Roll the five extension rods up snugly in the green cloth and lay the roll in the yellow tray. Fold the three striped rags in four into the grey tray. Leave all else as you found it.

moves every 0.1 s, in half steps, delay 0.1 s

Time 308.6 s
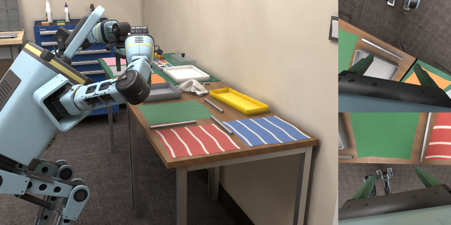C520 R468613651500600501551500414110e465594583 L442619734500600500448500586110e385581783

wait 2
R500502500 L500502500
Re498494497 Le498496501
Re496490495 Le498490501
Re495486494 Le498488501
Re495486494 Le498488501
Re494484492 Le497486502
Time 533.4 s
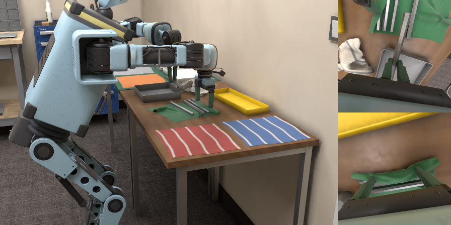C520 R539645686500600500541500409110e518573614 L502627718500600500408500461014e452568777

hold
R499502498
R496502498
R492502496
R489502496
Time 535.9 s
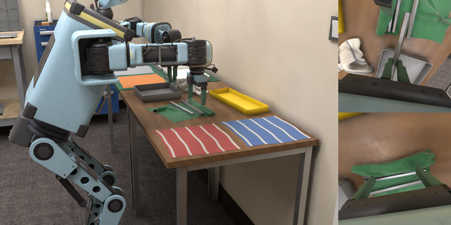C520 R530638682500600500542500409110e520568607 L502627718500600500408500461014e452568777

hold
hold
hold
R501510502
R504522502
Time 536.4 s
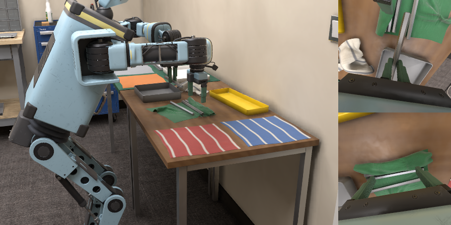C520 R530638682500600500542500409110e520568607 L502627718500600500408500461014e452568777

R504528502
R504526502
R501516502
R501506502
hold
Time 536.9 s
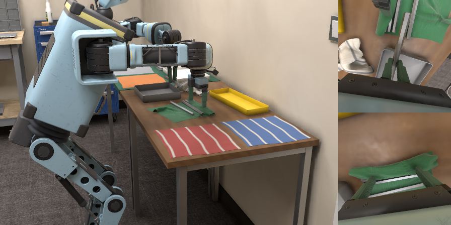C520 R531643682500600500542500409110e520571608 L502627718500600500408500461014e452568777

hold
hold
R499504498498500501500
R499510498
R499512498
R500512500
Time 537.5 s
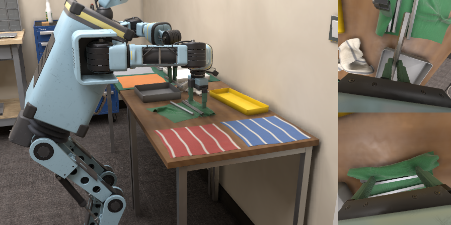C520 R531644682500600499542500409110e520572608 L502627718500600500408500461014e452568777

R500508500
R500500500
hold
hold
hold
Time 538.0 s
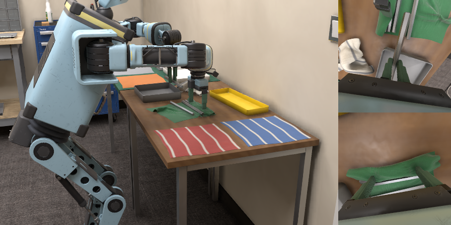C520 R531645682500600500542500409110e520572608 L502627718500600500408500461014e452568777

hold
hold
hold
R499500498
R496502498
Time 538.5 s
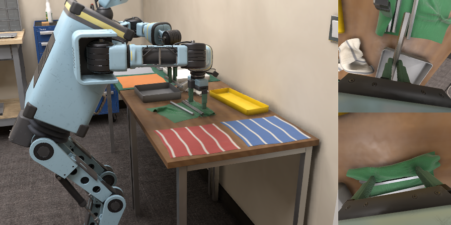C520 R531645682500600500542500409110e520572608 L502627718500600500408500461014e452568777

R492502496
R489502496
R488502494
R487502493
R484502492
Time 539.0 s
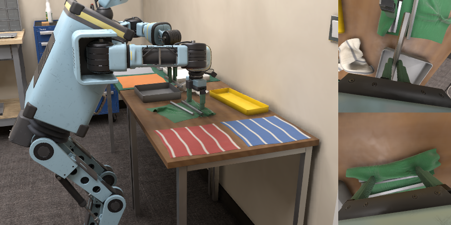C520 R528645681500600500542500409110e520572607 L502627718500600500408500461014e452568777

R485502494
R487502493500500500500
R488502494
R488502494
R492502496
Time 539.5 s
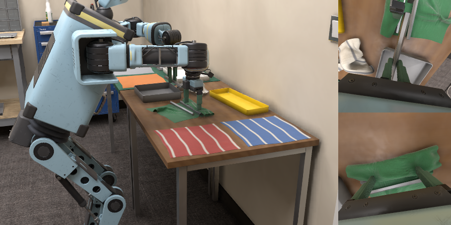C520 R525645679500600500542500409110e521572605 L502627718500600500408500461014e452568777

R493502498
R497502500502500499500
hold
hold
hold
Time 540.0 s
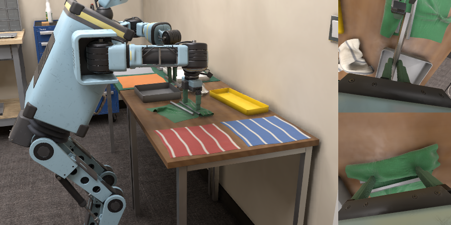C520 R524645679500600500541500409110e521571604 L502627718500600500408500462014e452568777

R499484498500498500497
R499464496501498502493
R501456494503504500500
R503462488502514499494
R504468482500524500500
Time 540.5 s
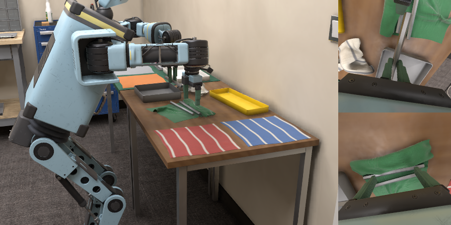C520 R524637677500600500537500407097e521567602 L502627718500600500408500461014e452568777

R504474476500530500492
R505480468500534500500
R504482463500534500493
R505486461500534500500
R505490458498536501493
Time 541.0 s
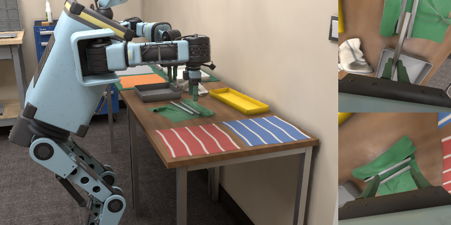C520 R525631669500600501508501400082e522564593 L502627718500600500408500461014e452568777

R505492458498536501500
R505492458500534500492
R506492459500534500500e498488461
R506494462500534500494e497488467
R504494463500534500500
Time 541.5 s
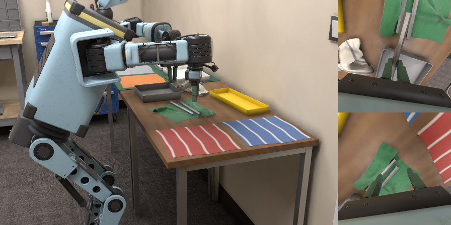C520 R527630658500600500475500403061e522562582 L502627718500600500408500461014e452568777

R504494463500534500493
R504494463500534500500
R504496463500534500493
R506496462498534501500
R506496462498536501494
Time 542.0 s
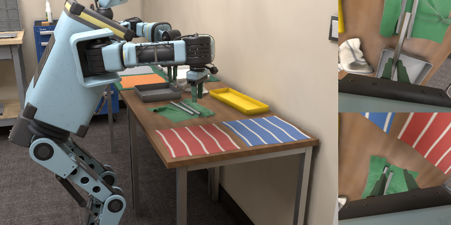C520 R528628648500600500446500416047e520561572 L502627718500600500408500461014e452568777

R506496462500536500500
R504496463500534500493
R504498463500534500500
R506498462500534500495e489494470
R506498465500532500500e488492469
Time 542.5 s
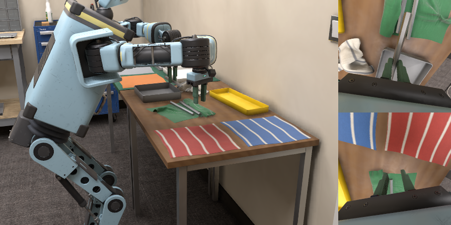C520 R530627638500600501422501438029e518560563 L502627718500600500408500461014e452568777

R505498471500528500497
R503500478500522500500
R502502483498514501500
R501500492500508500500
hold
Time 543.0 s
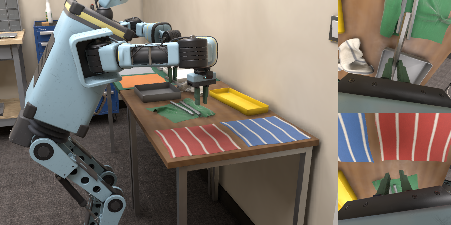C520 R531627633500600501412500453026e516560558 L502627718500600500408500461014e452568777

hold
hold
R501500507500494500500
R498500514500488500500
R497502522498482501500
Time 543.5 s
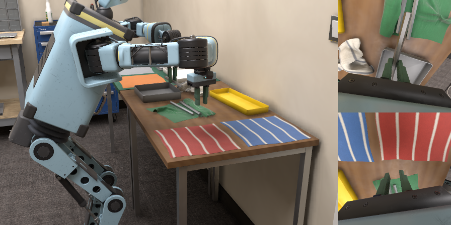C520 R531627634500600501414501450026e516560559 L502627718500600500408500461014e452568777

R498502530498476501500
R497502535500470500500
R497504538500468500500
R495506539500468500500
R495506539500468500500
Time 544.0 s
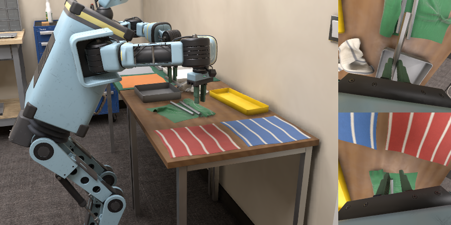C520 R530628643500600500430500429026e519561568 L502627718500600500408500461014e452568777

R497506538500468500500e509498541
R497506538500468500500
R497506538502468499500
R497508538502468499500
R498506540500468500500
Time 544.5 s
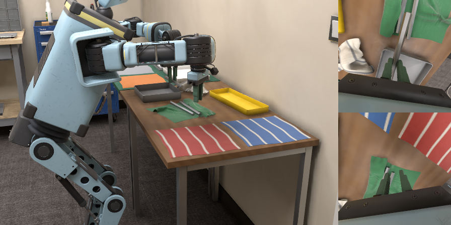C520 R529630654500600500454500411026e521562578 L502627718500600500408500461014e452567777

R497506538500468500500
R497506538500468500500
R498506540500468500500
R496506541500468500500
R496506541500468500500
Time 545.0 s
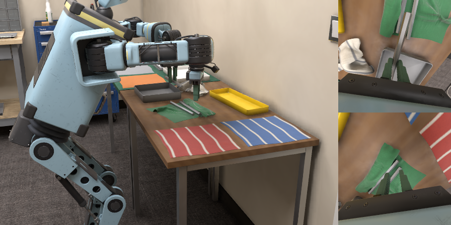C520 R528632664500600499483499401026e522564589 L502627718500600500408500461014e452567777

R498508542502468499500
R498508542502468499500
R496510541500468500500
R497510538500468500500
R499514534500468500500
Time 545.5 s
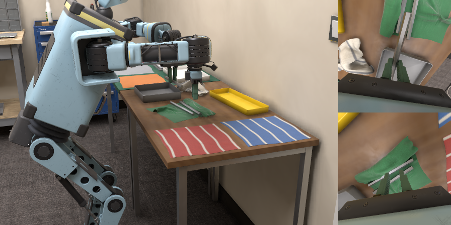C520 R527634675500600500513500401026e521566600 L502627718500600500408500461014e452567777

R499516531500468500500
R499520524500470500500
R500524516502474499500e498508520
R500532510502480499500
R501534507500486500500
